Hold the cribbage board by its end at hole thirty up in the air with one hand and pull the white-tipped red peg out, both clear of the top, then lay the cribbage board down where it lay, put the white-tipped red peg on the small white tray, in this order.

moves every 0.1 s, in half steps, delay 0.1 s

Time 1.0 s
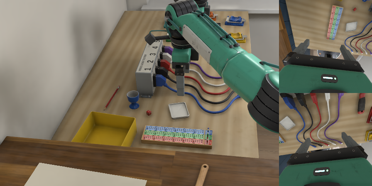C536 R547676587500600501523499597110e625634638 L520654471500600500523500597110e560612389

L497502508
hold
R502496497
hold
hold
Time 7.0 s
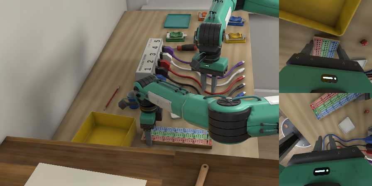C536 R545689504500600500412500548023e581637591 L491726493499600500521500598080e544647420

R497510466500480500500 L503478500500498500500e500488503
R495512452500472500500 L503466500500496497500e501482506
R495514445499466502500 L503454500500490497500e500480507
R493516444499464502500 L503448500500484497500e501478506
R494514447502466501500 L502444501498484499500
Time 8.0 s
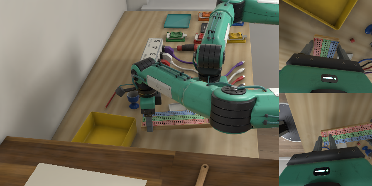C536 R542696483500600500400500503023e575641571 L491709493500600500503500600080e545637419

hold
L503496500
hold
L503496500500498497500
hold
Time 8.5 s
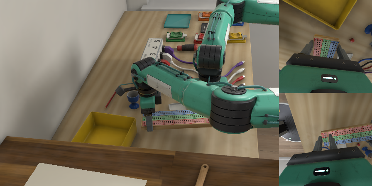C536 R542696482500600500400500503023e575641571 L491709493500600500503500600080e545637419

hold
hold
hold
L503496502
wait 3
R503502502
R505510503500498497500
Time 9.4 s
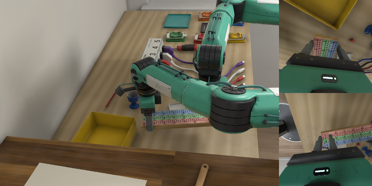C536 R542696483500600500400500503023e575641571 L491709493501600500503500600080e545637419

R505520503
R505526503
R506526502
R504522501501500498500
R503514502
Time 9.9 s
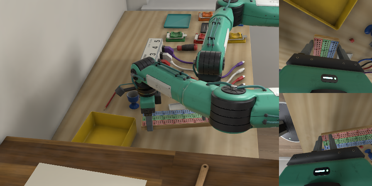C536 R543703483502600500400502503023e574645571 L491709493501600500503500600080e545637419

R502508501
hold
hold
R502498501499500502476
hold
hold
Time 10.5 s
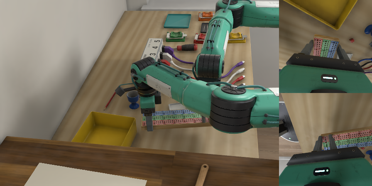C536 R543704483501600500400501503013e574646571 L491709493501600500503500600080e545637419

R502498501
hold
R502496501
R502494501500500500500
R502492501
R502492501
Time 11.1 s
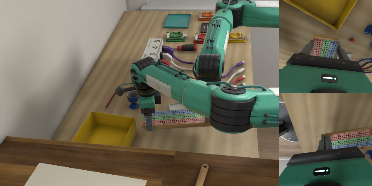C536 R543704483502600500400502503003e574646571 L491709493501600500503500600080e545638419

R502492501500500500500
R502492501
R502492501
R502492501
R502490501
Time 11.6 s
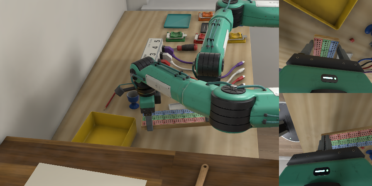C536 R543702483502600500400502503003e574645571 L491709493502600500503500600080e545638419

R502490501
R502490501
R502490501
hold
hold
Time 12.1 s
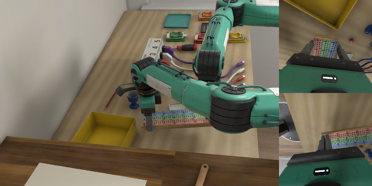C536 R543700483502600500400502503003e575644571 L491709493501600500503500600080e545637419

hold
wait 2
R502492501 L504504501500502500500
R502484501 L504514501500504500500
R500478507499506502500 L502532501500510500500
R494478515498514503500 L502544501500518500500
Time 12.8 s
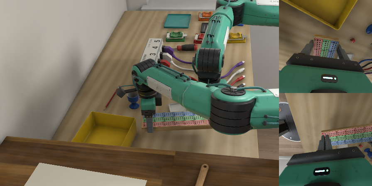C536 R543698484502600500400502504003e575643572 L491713493500600500507500600080e545640419

R487486525494522505500e509492533 L504550501498520499500
R484496533491528509500 L504546501498518499500
R482500539491530509500 L503538502500514500500e499522509
R480502539490532508500 L503524502e499514509
R481506538489534509500 L504514501e500510507
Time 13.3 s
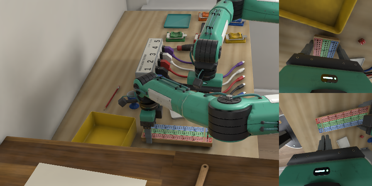C536 R537697492494600493405496530003e578642582 L492725493499600500521500598080e544646420

R480508539490534510500 L503508500500502500520
R480506539491532509500
R481508538491532509500 L503498500500500500500
R481510538491534509500
R480510539490534510500 L502496501
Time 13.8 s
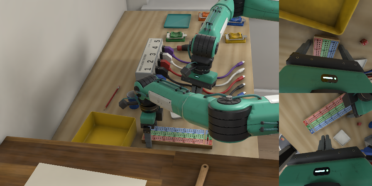C536 R532699503482598488420493559003e582645594 L492726493499600500521500598100e544646420

R480512539490534510500 L502486501
R480514539489534509500 L502470501
R481514538490532508500 L503446500
R481514538491532509500 L503428500
R482516536490534510500e514512525 L501420498e502460504
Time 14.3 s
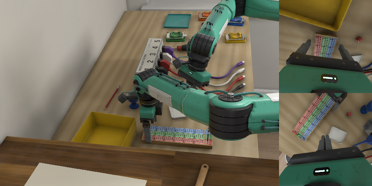C536 R525703513470594487443493582003e587650603 L492716493499600500521500598100e544642418

R482520536490534510500 L501424498
R482520536490534510500 L503440500
R482522536491534509500 L503462500
R483522532491530509500 L503482500
R487522530491528509500
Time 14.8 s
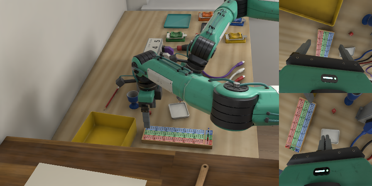C536 R520710523458590490472498596003e591655609 L492702493499600500521500598100e545635418

R492514521494522505500
R495508514497514505500
R498504506
R502500501500502500500
hold
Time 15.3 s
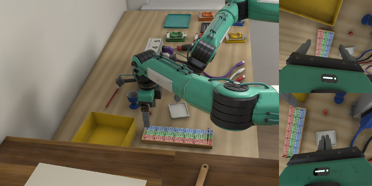C536 R519713526454588492483500599003e592657611 L492702493499600500521500598100e545635418

hold
R500498500
hold
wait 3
L500498500
hold
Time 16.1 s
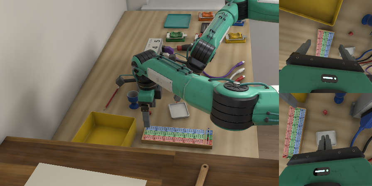C536 R518712526454589492483500599003e592657611 L492702493499600500521500598100e545635418

L501498498
hold
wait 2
R501508498
R501518498
R502528497e500514497
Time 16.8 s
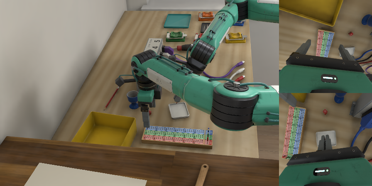C536 R518714526454589492483500599003e592658610 L492702493499600500521500598100e545635418

R502532497499500502500e500514497
R501530498
R501522498
R501514498
R502508501500500500517
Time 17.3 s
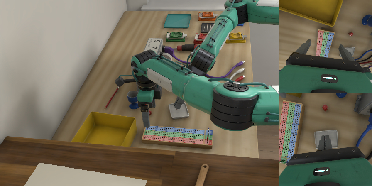C536 R518722525454588492483500599003e592662610 L492702493499600500521500598100e545635418

hold
hold
hold
hold
hold
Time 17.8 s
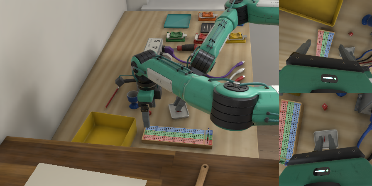C536 R518722526454588492483501599020e592662610 L492702493499600500521500598100e545635418

hold
R501492498
R503482500500500500540
R507468500
R512456501
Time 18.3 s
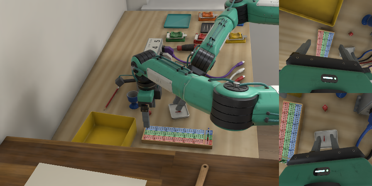C536 R519719526454588492483500599054e592660610 L492703493499600500521500598100e545635418

R518446503
R524440504e506468512
R529442504e508468513
R528448502e506474509
R522462503e506480509
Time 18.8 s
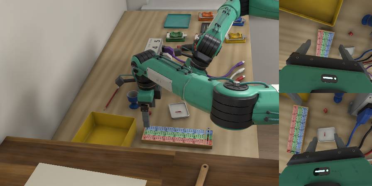C536 R525704527454588492484501599060e595652614 L492702493499600500521500598100e545634418

R515474503
R507486500
hold
hold
hold
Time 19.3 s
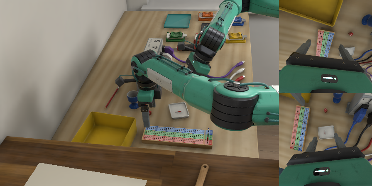C536 R526701527454588492484501599060e595650615 L492702493499600500521500598100e545635418

hold
hold
hold
hold
hold
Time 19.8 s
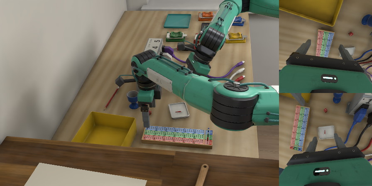C536 R526701527454588492483500599060e595650615 L492702493499600500521500598100e545635418

done
